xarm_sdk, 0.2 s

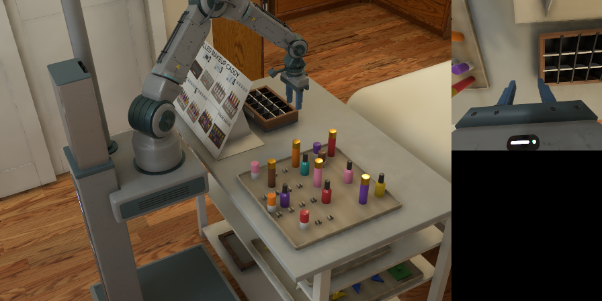R 605 104 121, 0 0 -100, -4 100 0, 46. Camera -311 -1345 1161, 33 74 -59, 90 -44 -5
arm.set_servo_cartesian([604.6, 103.5, 121.3, 179.9, 0.2, -177.6])
arm.set_gripper_position(355)

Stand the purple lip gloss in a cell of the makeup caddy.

arm.set_servo_cartesian([601.8, 47.8, 135.5, 180.0, -0.2, -177.4])
